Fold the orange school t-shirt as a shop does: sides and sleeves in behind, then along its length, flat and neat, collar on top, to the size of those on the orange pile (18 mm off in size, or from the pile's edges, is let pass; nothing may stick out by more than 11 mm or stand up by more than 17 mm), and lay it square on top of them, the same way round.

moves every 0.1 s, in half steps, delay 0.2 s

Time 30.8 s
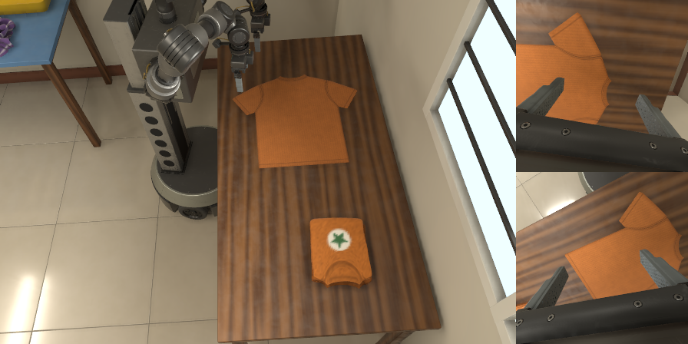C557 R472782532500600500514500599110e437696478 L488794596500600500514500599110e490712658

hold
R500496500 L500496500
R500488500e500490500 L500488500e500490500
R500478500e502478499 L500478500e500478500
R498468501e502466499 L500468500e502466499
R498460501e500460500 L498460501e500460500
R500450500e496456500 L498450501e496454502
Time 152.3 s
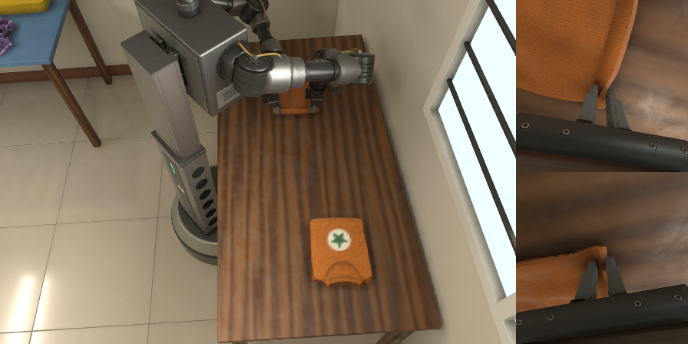C557 R543854554493600503505503400015e570749508 L505854553517598504506503400014e483760605

R501502502500500500497 L501502502500500500497
hold
R501502502500500500497 L501502502501500502497
hold
L501502502500500500500
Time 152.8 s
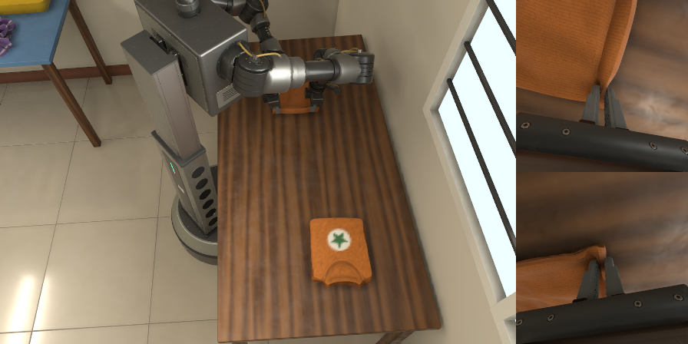C557 R542854555493600503505503400011e570749508 L505854554518598504506503400009e482760605

hold
R500502500500500500497
R501496502 L499496503
R501488502 L500488504
R500482504 L500482504
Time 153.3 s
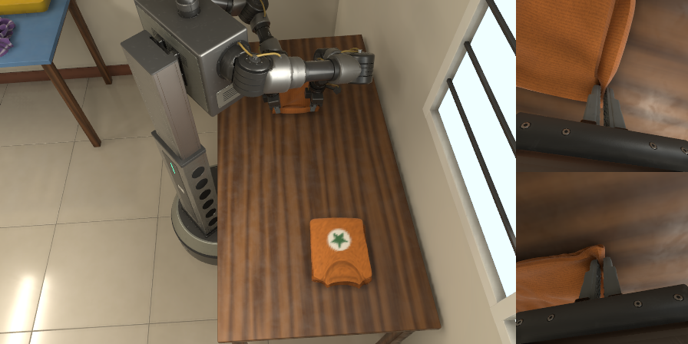C557 R542854555493600503505503400007e570749508 L505854554517598504506503400007e483760605

R501478506498500501500 L500478504498500501500
R499474507 L500474504
R498470505 L500472504
R501468506 L499468507
R501466508497500499500 L500466509498500501500
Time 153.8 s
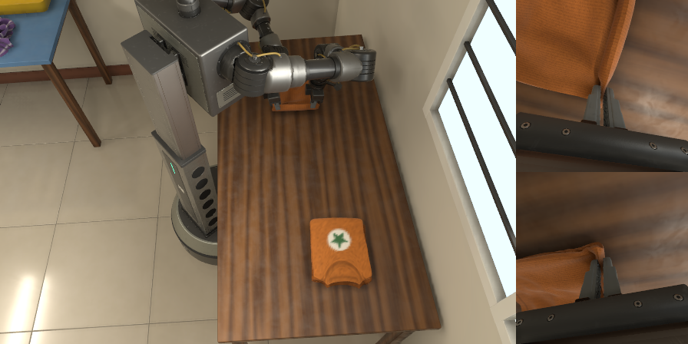C557 R543850556493600502505503400006e570746509 L505850555517598504506503400007e483757607

R500464509 L500464509
R499460512 L500462511
R499458512 L499458512499500498500e509454511
R499454512 L499454512e512440512
R500454511498500501500 L499454512e509446511
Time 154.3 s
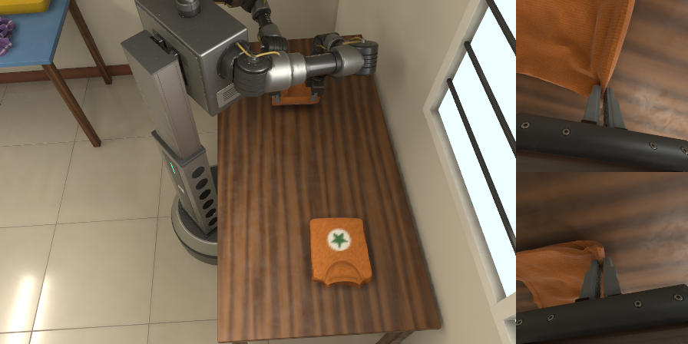C557 R543840558493600501505502400006e571740510 L505840557517599503506502400007e484750611

R501450513 L499452512498500501500e508442512
R499450513 L499450513e508432512
R499448513 L499448513e505434511
R499446513 L499448513e499448513
R499446513497500499500 L499446513e497452517
